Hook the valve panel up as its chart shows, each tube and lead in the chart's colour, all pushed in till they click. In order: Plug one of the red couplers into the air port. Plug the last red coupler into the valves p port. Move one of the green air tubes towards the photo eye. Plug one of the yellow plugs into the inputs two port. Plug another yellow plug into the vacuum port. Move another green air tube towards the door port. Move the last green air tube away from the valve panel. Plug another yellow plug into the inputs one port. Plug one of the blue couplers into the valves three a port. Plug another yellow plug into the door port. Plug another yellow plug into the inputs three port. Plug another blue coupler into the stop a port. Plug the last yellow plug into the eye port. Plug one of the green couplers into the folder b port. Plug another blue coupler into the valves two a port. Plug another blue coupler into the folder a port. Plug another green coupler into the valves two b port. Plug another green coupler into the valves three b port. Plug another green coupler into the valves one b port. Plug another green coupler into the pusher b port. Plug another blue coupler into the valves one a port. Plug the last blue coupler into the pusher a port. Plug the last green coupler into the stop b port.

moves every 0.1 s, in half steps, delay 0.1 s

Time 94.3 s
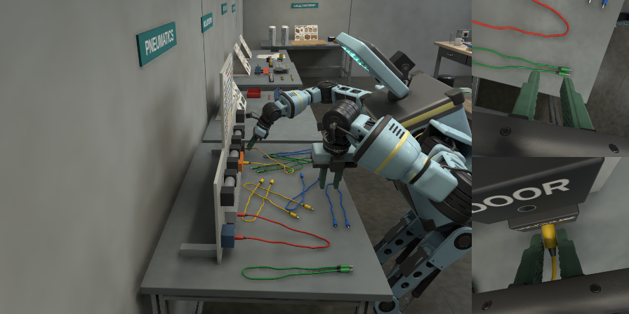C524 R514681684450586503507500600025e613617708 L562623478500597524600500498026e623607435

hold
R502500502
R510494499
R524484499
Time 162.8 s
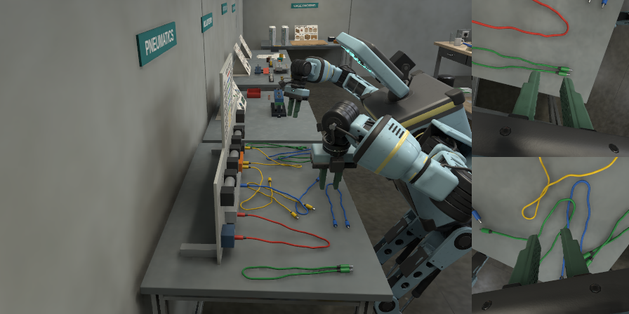C524 R563636664485598491446500584026e631599715 L562624479501597524600500497026e623607435

R464536438500582498500
R464538440498582500500
R467538442498582504500e439480453
R466536440501580510500e441474447
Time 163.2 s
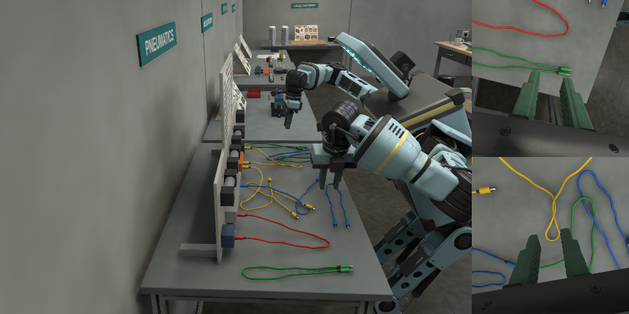C524 R555644651485599501505499600026e616594706 L562624478501597524600500498026e623607435

R466534440505580514500
R466536440507582516500
R466538440511582517500
R466536440515582515500e426488394
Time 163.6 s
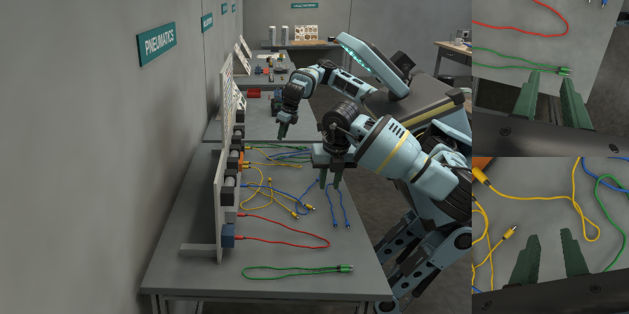C524 R548652638481597516561499579026e601589692 L562624478501597524600500498026e623606435

R466536440519582513500e427494376
R466538440521582511500e432510370
R469544442518578507500e440530369
R471552446516574503500
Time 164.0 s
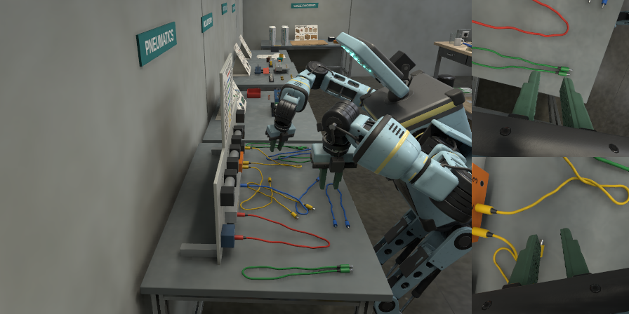C524 R540660625489591540596499529026e585589666 L562624478501597524600500498026e623606435

R477566457512558501500 L500500500
R482572469506540502500
R491560486502522500500
R496538496
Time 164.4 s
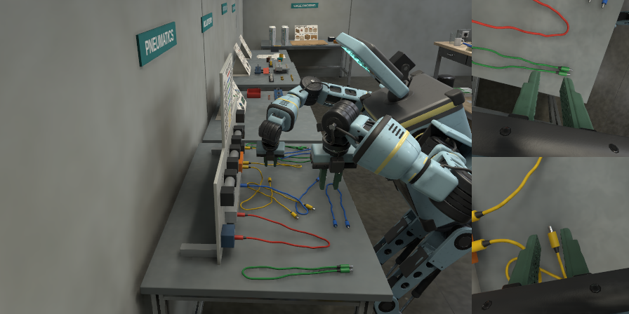C524 R535673615508587549599500484026e577602645 L562624478501597524600500498026e623607435

R498518500500500502500
hold
hold
hold
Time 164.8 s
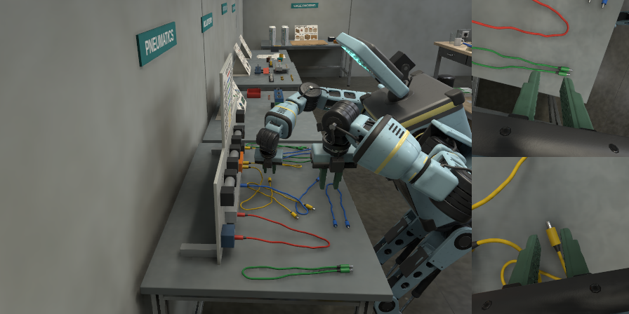C524 R535679614509586549598500481026e576605643 L562624478501597524600500497026e623607435

R500504504500490500500
R502512506500480500500
R502524506498480500500e498502508
R500534504500484500500e500506504
